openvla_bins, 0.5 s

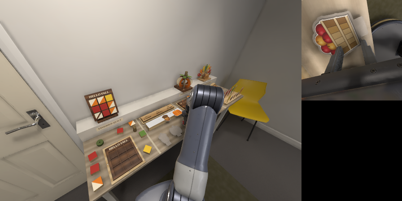R 295 198 806, 5 84 54, 55 43 -71, 39. Base. Camera 664, 0 -81 -59

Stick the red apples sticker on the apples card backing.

129 122 128 132 121 127 37 128 128 128
